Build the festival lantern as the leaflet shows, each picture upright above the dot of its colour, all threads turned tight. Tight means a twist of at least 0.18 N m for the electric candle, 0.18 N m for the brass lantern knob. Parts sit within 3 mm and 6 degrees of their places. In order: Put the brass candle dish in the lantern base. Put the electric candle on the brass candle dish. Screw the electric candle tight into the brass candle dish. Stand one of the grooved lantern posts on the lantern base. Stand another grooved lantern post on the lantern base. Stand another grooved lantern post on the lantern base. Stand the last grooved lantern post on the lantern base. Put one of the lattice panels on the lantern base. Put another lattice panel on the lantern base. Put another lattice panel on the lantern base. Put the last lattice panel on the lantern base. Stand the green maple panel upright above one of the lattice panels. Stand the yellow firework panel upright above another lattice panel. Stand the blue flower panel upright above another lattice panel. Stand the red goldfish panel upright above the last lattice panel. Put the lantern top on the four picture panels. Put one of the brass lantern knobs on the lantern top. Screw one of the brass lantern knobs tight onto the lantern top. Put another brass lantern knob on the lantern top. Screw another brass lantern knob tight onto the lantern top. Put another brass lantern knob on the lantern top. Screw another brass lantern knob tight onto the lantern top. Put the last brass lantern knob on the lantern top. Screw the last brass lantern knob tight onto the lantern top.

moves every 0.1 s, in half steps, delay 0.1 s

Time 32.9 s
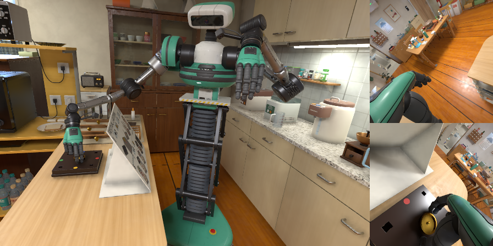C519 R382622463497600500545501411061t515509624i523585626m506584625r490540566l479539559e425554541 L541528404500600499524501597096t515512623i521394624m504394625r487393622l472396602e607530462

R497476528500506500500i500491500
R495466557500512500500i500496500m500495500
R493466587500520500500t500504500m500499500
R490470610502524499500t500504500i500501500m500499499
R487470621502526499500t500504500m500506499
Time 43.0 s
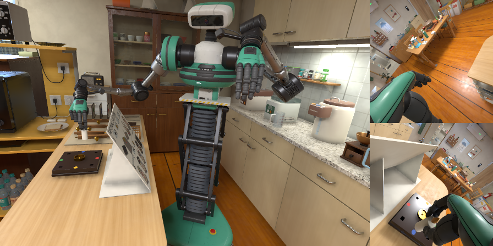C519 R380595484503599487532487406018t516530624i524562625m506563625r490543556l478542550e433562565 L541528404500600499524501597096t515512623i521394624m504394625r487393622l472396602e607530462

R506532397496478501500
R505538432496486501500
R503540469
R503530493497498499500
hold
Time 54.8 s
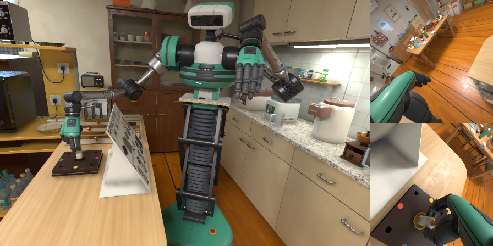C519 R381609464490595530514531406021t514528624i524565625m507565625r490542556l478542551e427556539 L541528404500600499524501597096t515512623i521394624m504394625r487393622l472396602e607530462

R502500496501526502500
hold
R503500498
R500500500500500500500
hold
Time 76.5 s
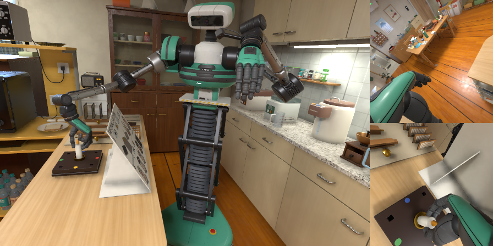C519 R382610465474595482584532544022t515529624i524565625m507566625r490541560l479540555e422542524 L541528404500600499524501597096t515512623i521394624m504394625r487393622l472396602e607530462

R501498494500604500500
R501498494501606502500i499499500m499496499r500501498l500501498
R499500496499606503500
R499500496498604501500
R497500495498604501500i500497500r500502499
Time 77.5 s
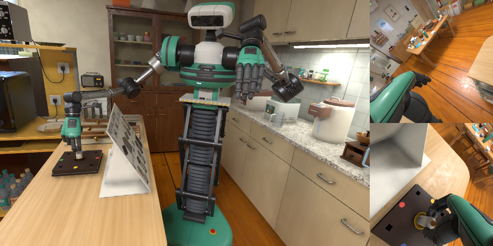C519 R382609464491595530511531406022t515528624i524565625m506565625r490543556l478541551e425555543 L541528404500600499524501597096t515512623i521394624m504394625r487393622l472396602e607530462

R500500500500526500500t501512497m500495498
hold
hold
R502500499501492502500t501509498m500496498
R502500499500482500500t500503500i500499500m500499500
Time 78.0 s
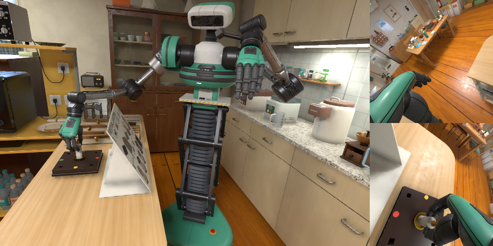C519 R382609464497595531492530405021t515529624i524565625m506565625r490543556l478541551e426556543 L541528404500600499524501597096t515512623i521394624m504394625r487393622l472396602e607530462

R503500501500462500500t500499500i500501500m500501500
R503500501502442499500t500499500i500502500m500502500
R504500502502420499500t500498499i500502500m500503500
R502498503502404499500i500503500m500503500
R503498505499396498500t499495500i500505500m500505500r500499501l500499501
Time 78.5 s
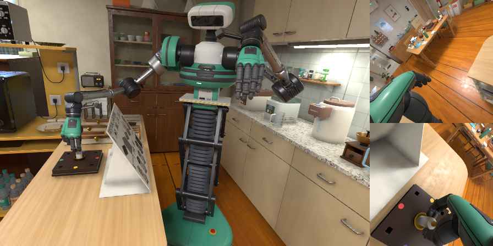C519 R382609464484595528530532410025t516526624i524567625m506567625r490543556l478541551e424553541 L542528404500600499524501597096t515512623i521394624m504394625r487393622l472396602e607530462

R503498505499394498500r500498504l500499504
R503500505499394498500r500499503l500499503
R501498504500394500500m501501500r500499507l501498504
R501498504500396500500r500499505l501498503
R499498506502396499500r500499505l501499503
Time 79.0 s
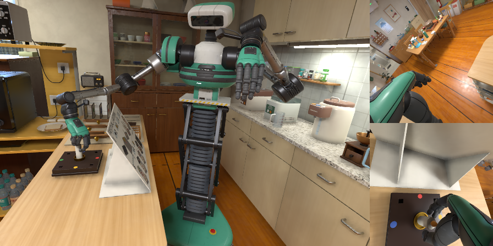C519 R382610464468595505590532470035t515522624i524572625m506572625r490541561l478540555e421547532 L541528404500600499524501597096t515512623i521394624m504394625r487393622l472396602e607530462

R499500506502394499500
R498500504502398499500l500500501
R498500504502412499500r500500501l500500501
R498498504500430500500
R498498504500454500500l500501501
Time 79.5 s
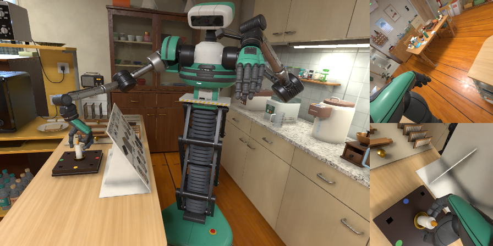C519 R382610465475595480580531551035t515521624i524572625m507572625r490540566l479538558e421542524 L541528403500600499524501597096t515512623i521394624m504394625r487393622l472396602e607530462

R499500503500474500500t500503500i500498500m500497500
R500500500t500506500i500493500m500495500
Ri500491500
R500498500500500500500t500505500i500496500m500495500
Rt500505500i500497500m500495500
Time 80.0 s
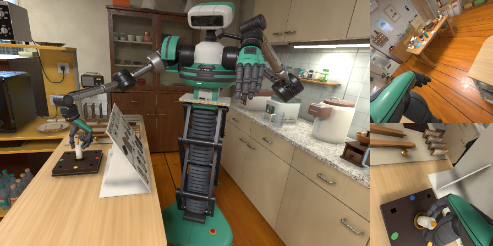C519 R382610465481595475566531568026t515526625i524566625m507568625r490540566l478539559e421541524 L541528404500600499524501597096t515512623i521394624m504394625r487393622l472396602e607530462

Rt500504499i500499500m500499500r500500499
R500500500500502500500t501506498i499497499m500499499r500500497l501500497
R502500499500514500500t501507498m500498499
R502500499500530500500m500498499r500500497
R503500498500560500500t500508498i500496499m499496499r500500497l500500498
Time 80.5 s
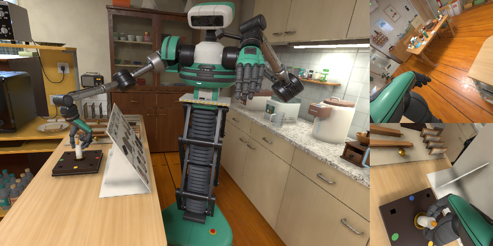C519 R382610465479595476570531564022t515528624i523565625m507566625r490540563l479539557e421541524 L541528403500600499524501597096t515512623i521394624m504394625r487393622l472396602e607530462

R504500495500586500500r500500497l500500498
R504500495500602500500r500500497l500501498
R503500493498604501500r500500497l501501498
R501500494498604501500
R499498496498604501500t501508498i499496499r500501498l500501498
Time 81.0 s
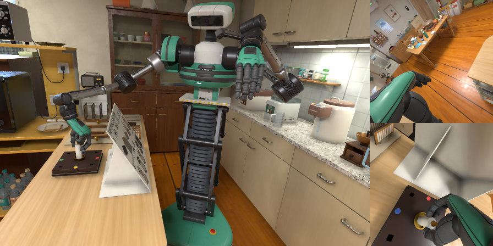C519 R382610464468595498595532495021t514528624i524564625m506565625r490540559l479540554e421544527 L541528404500600499524501597096t515512623i521394624m504394625r487393622l472396602e607530462

R499500496501604502500t501509498
R498500494501604502500m500496498l500501498
R497500495499604503500t502510498i499495499r499501499l500501499
R497500495498604501500
R495500496498604501500
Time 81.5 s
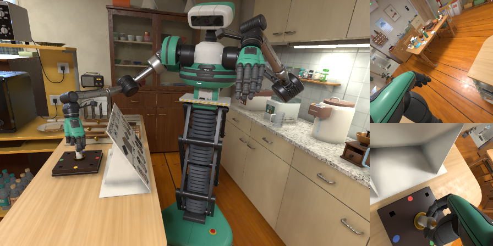C519 R382609464477595523553532422021t515528624i524564625m506565625r490541557l478542551e422550537 L542528404500600499524501597096t515512623i521394624m504394625r487393622l472396602e607530462

R496500498500604500500t501507498i499496499m501497499r500501499e521528524
R494500499501604502500
R494500499501598502500r500501499
R497500499501564502500t501509498m500496499
Rt502510498i499495499
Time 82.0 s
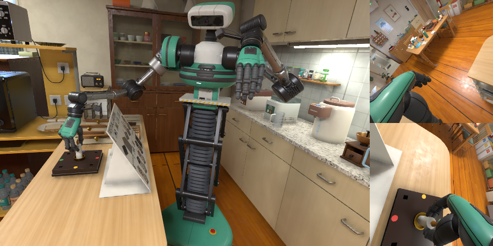C519 R382609464503595531473530409022t515528624i524564625m507565625r490542556l478542551e427557543 L542528403500600499524501597096t515512623i521394624m504394625r487393622l472396602e607530462

Rt501508498i499496499m500497499r500501500
hold
Rt501506499i499497499m500498499
R501500502500494500500t500502500i500499500m500499500r500499500
R501500502500484500500t500499500i500501500m500501500
R503500501500462500500t500499500i500501500m500502500
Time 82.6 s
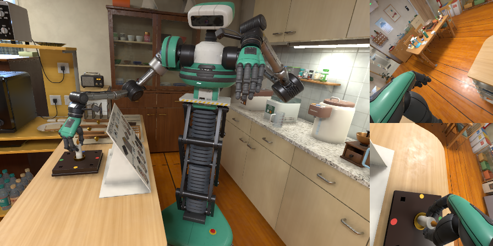C519 R382609464504595531470530409022t514528624i524564625m507565625r490543556l478542551e428557543 L541528403500600499524501597096t515512623i521394624m504394625r487393622l472396602e607530462

R504500499500440500500t500498500i500502500m500502500
R504500502502414499500t500498500i500502500m500503500
R504498502502396499500t500495500i500506500m500505500r500500501l500499501
R504498502499388498500r500499504l500500503
R505498504499386498500l500499504
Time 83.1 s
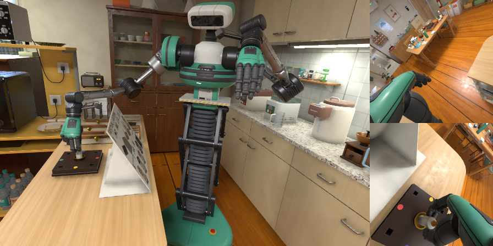C519 R382610464485594529526532409029t515524624i524568625m507569625r490542557l478542552e424553541 L541528404500600499524501597096t515512623i521394624m504394625r487393622l472396602e607530462

R503500505499384498500r500499507
R502498506501384497500l501497504
R502498506501384497500r500500504l501498503
R501498504500386500500r500500502l501499503
R499500506500386500500
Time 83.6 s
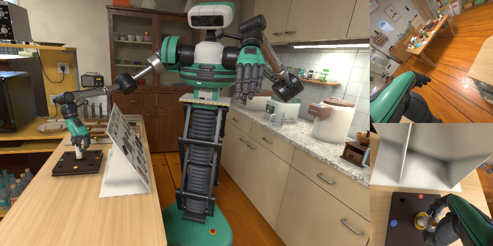C519 R382610464468595504591532475036t515521624i524572625m507572625r490540565l479539557e421546531 L541528404500600499524501597096t515512623i521394624m504394625r487393622l472396602e607530462

R497498507502388499500
R498498504502404499500l500500501
R497498502502426499500
R498500501500454500500
R499500503500476500500t500503500i500497500m500498500
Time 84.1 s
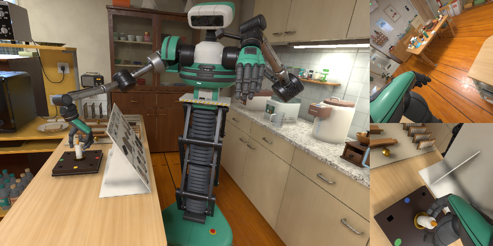C519 R382610465477595478575531558036t515521624i524572625m507572625r490540566l479539559e421541524 L541528403500600499524501597096t515512623i521394624m504394625r487393622l472396602e607530462

R501500502500490500500t500506500i500495500m500496500
Rm500496500
Rt500505500i500495500m500496500
Rt500505500i500495500m500496500
Rt501500500m500496500
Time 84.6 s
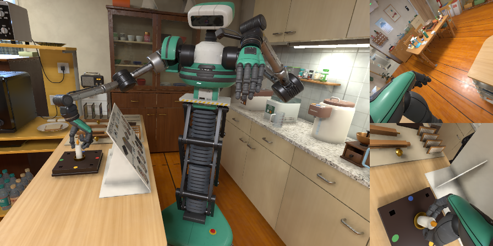C519 R382610465479595477571531563025t515527625i524567625m507568625r490540566l479539560e421541524 L541528404500600499524501597096t515512623i521394624m504394625r487393622l472396602e607530462

Rt500502499i499499499m499500500
Rt501507498i499497499m500499499r500500499l500500499
Rt501512497i499496499m500498499r500500497l500500497
Rt501512497i499495499m500496499l501500497
R500498500500502500500i499494498r500500497
R500500500500514500500r500500497l501501498
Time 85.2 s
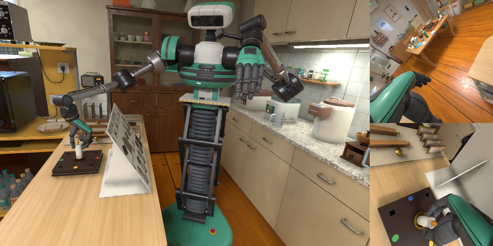C519 R382610465479595477571531563022t515529624i524565625m506566625r490540563l479539557e421541524 L541528403500600499524501597096t515512623i521394624m504394625r487393622l472396602e607530462

R502500499500530500500l500500498
R503500498500564500500i499495499r500500497l500500498
R504500495498594501500m500496498r500500497l500500498
R504500495499610503500
R501500494499612503500r500501498l500501498
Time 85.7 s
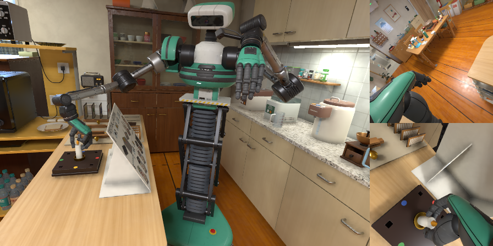C519 R382610465471595487591531529021t514529624i524565625m506565625r490540559l479539554e421543525 L541528403500600499524501597096t515512623i521394624m504394625r487393622l472396602e607530462

R501500494500612500500
R498500494498614501500
R498500494498614501500r499501499l500501499
R497500495499614503500
R497500495501612502500
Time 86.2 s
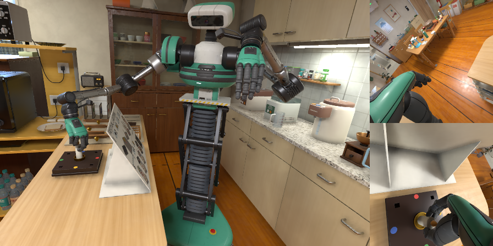C519 R382610464472595517573532439021t514528624i524564625m506566624r490541557l479541552e422549536 L541528404500600499524501597096t515512623i521394624m504394625r487393622l472396602e607530462

R495500496500612500500r500501499l500501499
R496500498498614501500
R494500499499606503500
R497500499501570502500
hold
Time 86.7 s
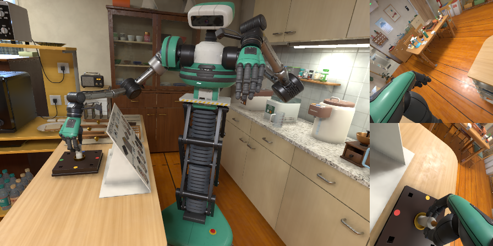C519 R382610464500595531483530406021t514529624i524564625m506566624r490542556l478542551e426556544 L542528404500600499524501597096t515512623i521394624m504394625r487393622l472396602e607530462

hold
R500500500
Rt502509498i500496499m500497499
R500500500500494500500t501503500i500499500m500499500
R500500500500482500500t500499500i500501500m500501500
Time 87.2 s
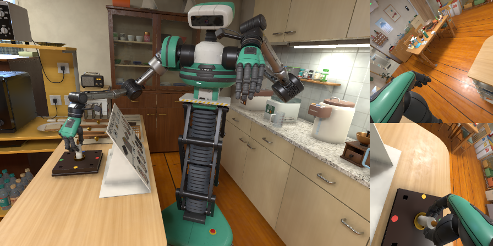C519 R382609464501595531478531407022t514528624i524564625m506566624r490542556l478542551e426556544 L541528404500600499524501597096t515512623i521394624m504394625r487393622l472396602e607530462

R503500501500462500500t500499500i499502500m500502500
R503500501500442500500t500498500i500502500m500503500
R504500502500420500500t500498500i500502500m500503500
R504498502502404499500t500495500i500505500m500505500r500499501l500499501
R505498504502396499500i500505500m500503501r500497503
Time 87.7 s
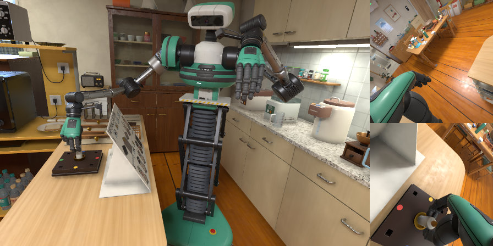C519 R382610464486595529524531408028t514525624i524567625m506569624r490542556l478542551e424553543 L541528404500600499524501597096t515512623i521394624m504394625r487393622l472396602e607530462

R502498503499394498500r500498506l500499504
R502500503499394498500l501497505
R502500503499394498500t501499500m500501500l501498506
R502498506500394500500r500500502
R502498506502396499500r500500502l500500503
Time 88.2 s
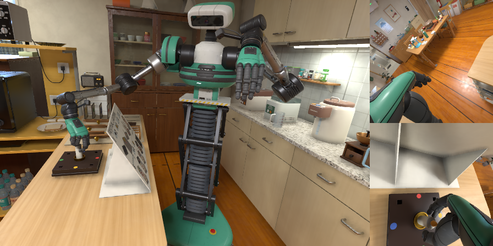C519 R382610464468595507588532465035t515522624i524572625m506572625r490540562l479539557e421547534 L541528404500600499524501597096t515512623i521394624m504394625r487393622l472396602e607530462

R499498506502396499500r500500502
R498498504501398497500r500500502
R498500504500410500500r500500502
R498500504500428500500
R499500503500454500500
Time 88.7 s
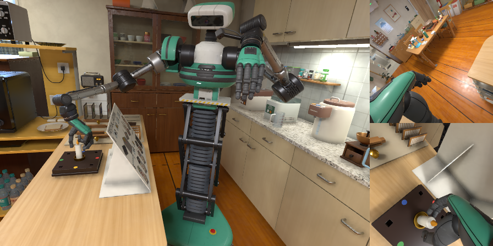C519 R382610465474595482584532544036t515521624i524572625m506573625r490540565l478539559e421542525 L541528403500600499524501597096t515512623i521394624m504394625r487393622l472396602e607530462

R498498501502476499500t500503500i500497500m500497500
R500500500502490499500t500505500i500495500m500495500
Rt500505500i500495500m500495500
Rt500505500i500495500m500495500
Rt500504500i500495500m500495500
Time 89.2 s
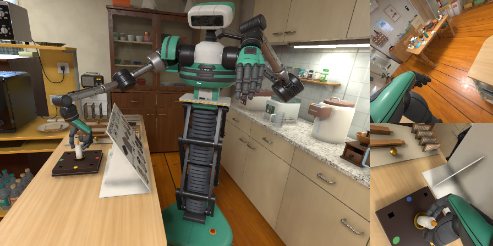C519 R382610465478595478575531558025t515527624i524567626m506567625r490540566l478539559e421541523 L541528403500600499524501597096t515512623i521394624m504394625r487393622l472396602e607530462

Rt500504500m500496500
Rt500503499i499498499m500499499
Rt500508497i499496498m500498498r500500497l501501498
R500498500498502501500t500508498
R500498500498514501500t501509498i499495499m500496499r500500497l501501497
R502498499500532500500i499494499m500495499r500500497
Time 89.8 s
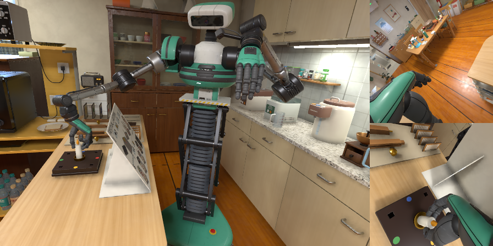C519 R382610465477595478576531557022t515529624i524565625m506566625r490540563l479540557e421541524 L541528403500600499524501597096t515512623i521394624m504394625r487393622l472396602e607530462

R503498498500564500500l500500498
R502498496501594502500r500500497l500500498
R502498496499610503500t501509498l500500498
R501500494498612501500t501510497r500501497l500501498
R499500496498612501500t501511497m499495498l500501498
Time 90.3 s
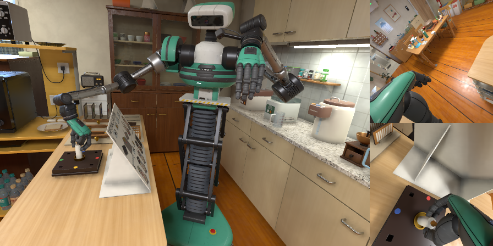C519 R382610464468595498594532494022t515528624i524565625m507565625r490540560l479540554e421544528 L541528403500600499524501597096t515512623i521394624m504394625r487393622l472396602e607530462

R498498494498614501500t502512497i499494498m499494498r500501498l500501498
R497498495501614502500r500501498l500501498
R497500495501614502500
R498500497499612503500r499501499
R496500498498612501500
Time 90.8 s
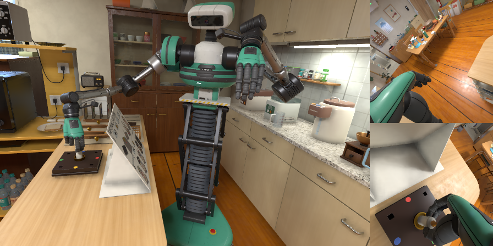C519 R382610464480595526545532417021t515529624i524565625m506565625r490542556l478542551e422550538 L541528403500600499524501597096t515512623i521394624m504394625r487393622l472396602e607530462

R494500499498614501500e521528524
R496500501501606502500
R497498499501570502500
hold
hold
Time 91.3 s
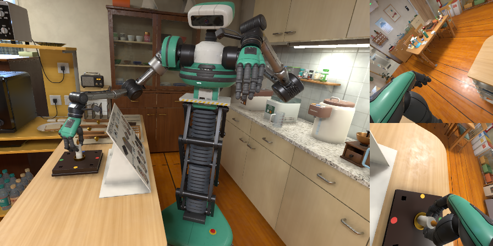C519 R382610464503595531471530409021t515529624i524565625m506565625r490542556l478542551e426556544 L541528403500600499524501597096t515512623i521394624m504394625r487393622l472396602e607530462

hold
hold
hold
R503498501
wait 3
R502498499500494500500t501508498i499495499m500496498r500501500
R502498499500484500500t500503500i500498500m500499500
